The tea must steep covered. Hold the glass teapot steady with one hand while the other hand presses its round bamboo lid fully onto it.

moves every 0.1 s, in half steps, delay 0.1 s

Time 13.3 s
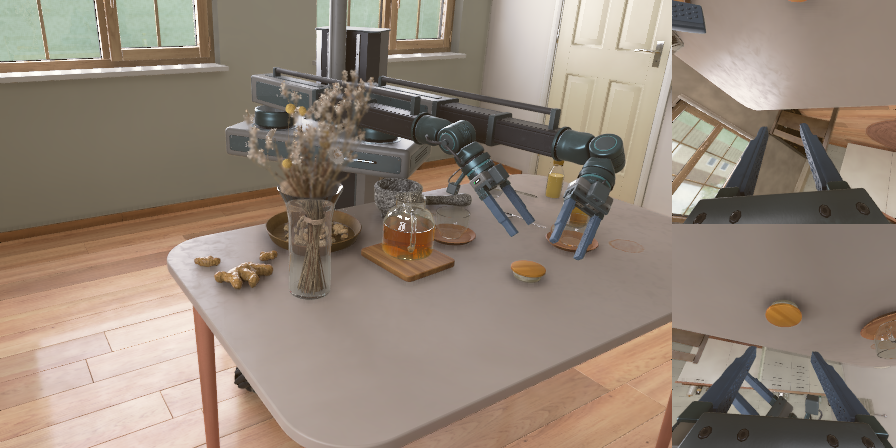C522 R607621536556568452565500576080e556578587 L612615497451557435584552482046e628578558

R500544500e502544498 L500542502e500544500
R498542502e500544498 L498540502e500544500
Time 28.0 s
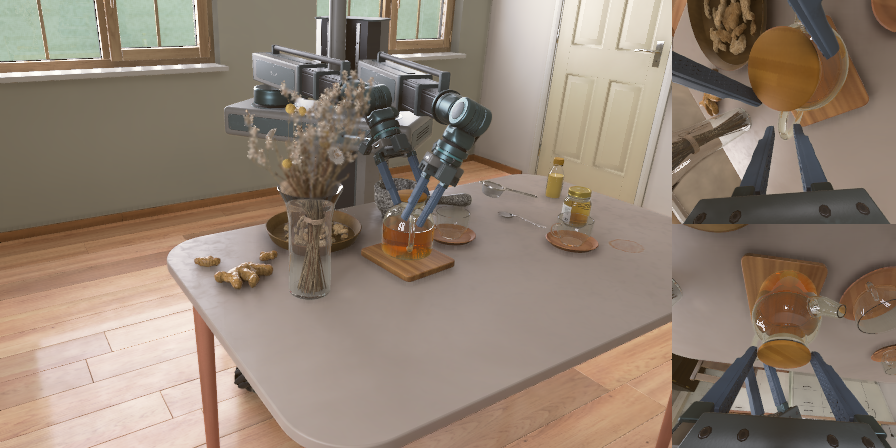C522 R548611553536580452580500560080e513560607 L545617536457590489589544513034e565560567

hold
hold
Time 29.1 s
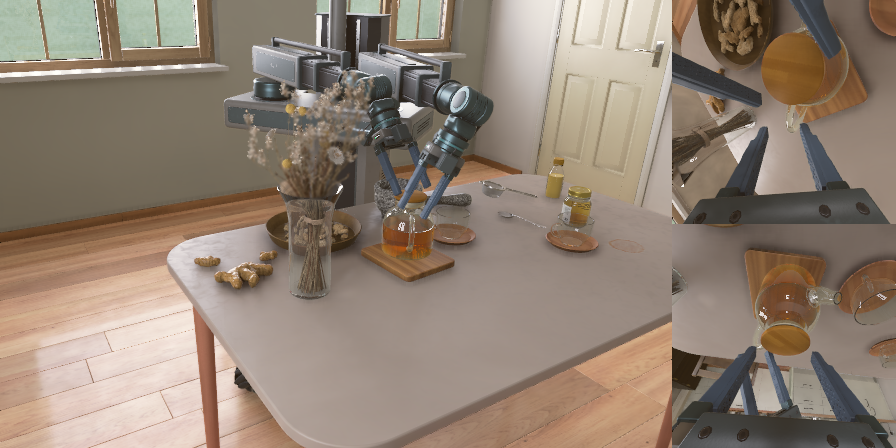C522 R548604553536579451580500560080e513554607 L544610536456589489588545512046e565554567

R498444502e498456502 L498444502e502456502
R500450502e500456500 L498448502e498456500
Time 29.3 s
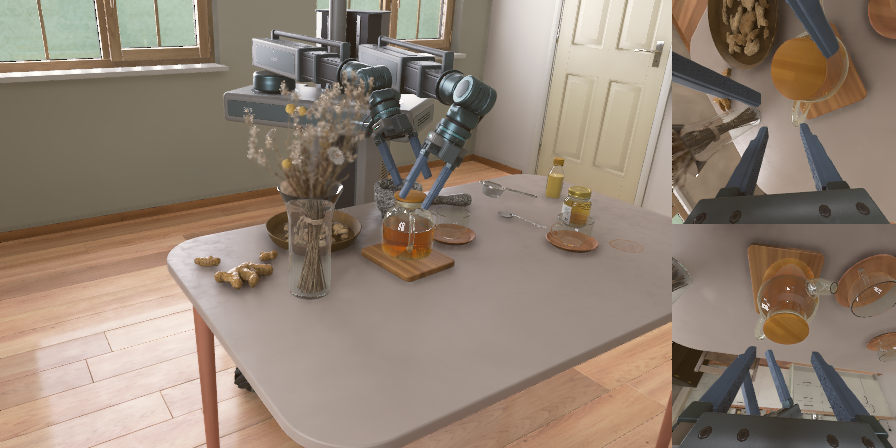C522 R548598553537579451580500560080e513548607 L545604536455589489588546512046e566548567

R500458502e504456494 L498458502e494456498
R498476502e504474496 L498476502e494474500
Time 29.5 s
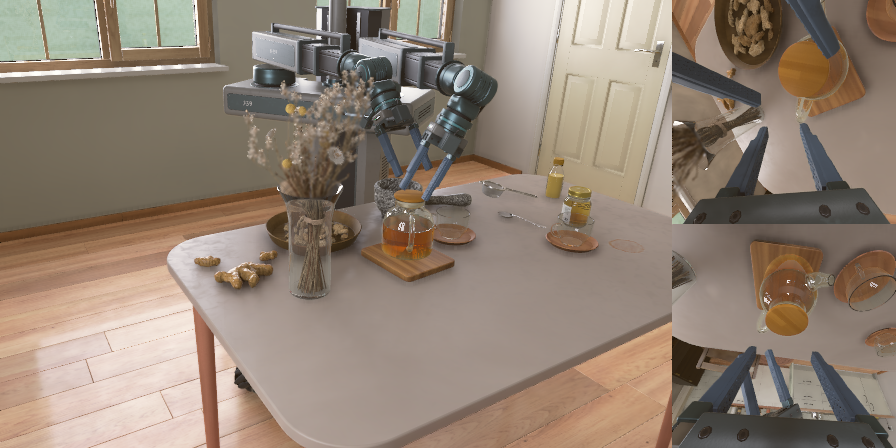C522 R548593553537579451580500560080e513543607 L544599536455589489588546512046e566543567

hold
hold
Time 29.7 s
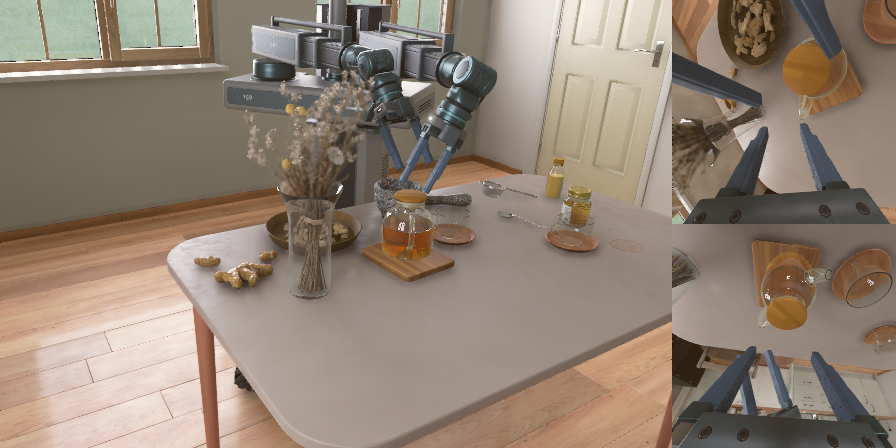C522 R548590553536580452580500560080e513540606 L544596536457590489589544513046e565540567

hold
hold
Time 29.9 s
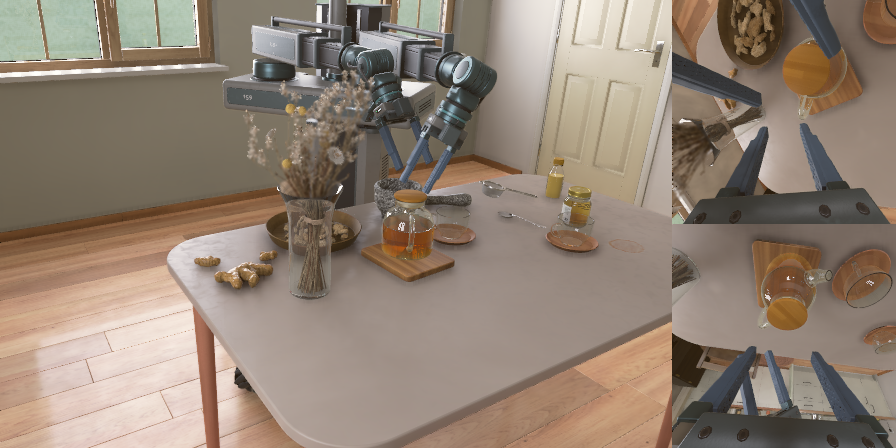C522 R548591553536580452580500560080e513540607 L544597536457590489589544513046e565540567

hold
hold
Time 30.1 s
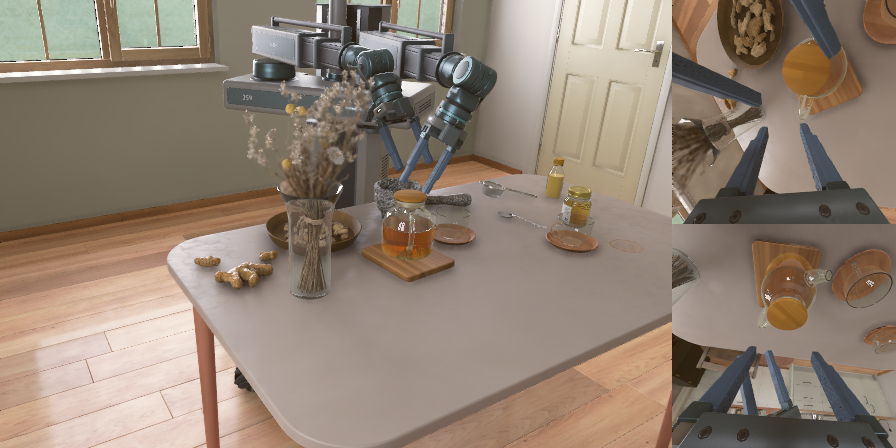C522 R548591553536580452580500560080e513540607 L544597536457590489589544513046e565540567

hold
hold
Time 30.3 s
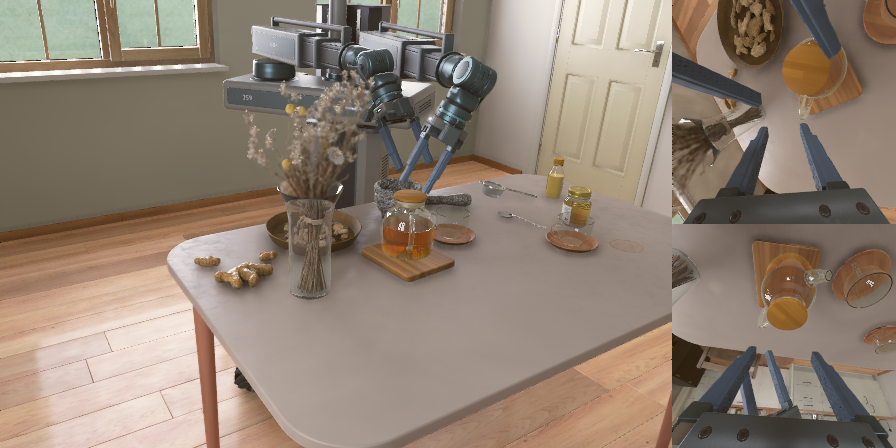C522 R548591553536580452580500560080e513540607 L544597536457590489589544513046e565540567

hold
hold
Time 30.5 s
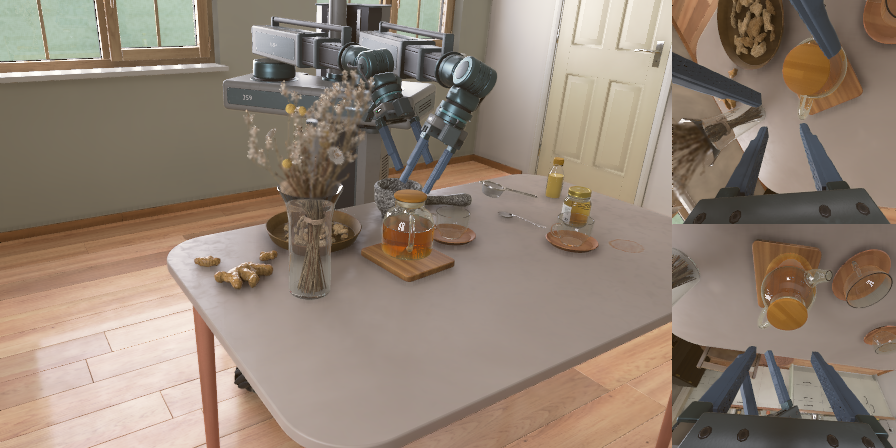C522 R548591553536580452580500560080e513540607 L544597536457590489589544513046e565540567

done
